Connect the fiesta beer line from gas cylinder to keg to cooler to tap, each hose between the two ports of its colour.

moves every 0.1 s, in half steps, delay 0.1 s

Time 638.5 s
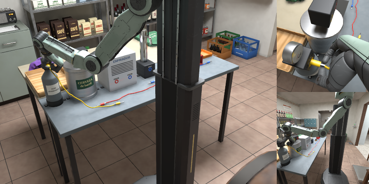C531 R360674617444581518577542548011t522535629i523578630m508552584r487549575e444636550

Rt500498500m500500505
Ri500499500
hold
hold
R507490497
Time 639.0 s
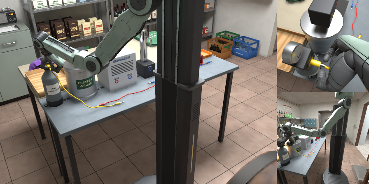C531 R359674617444581518577542548014t522533629i523579630m508552589r487548580e444636550

R516474494
R531470490500502500500
R549478485501508498500
R567502483502514494500
R583530484503520492500
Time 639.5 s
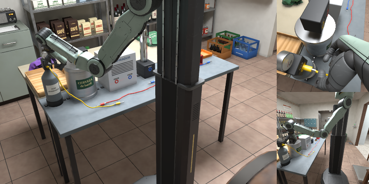C531 R370670614447582522580540544014t522533629i523579630m508552589r487548580e450641547

R592554489501524491500
R591566494501524491500
R590570498502524489500
R588572499501524488500
R587572500498526489500
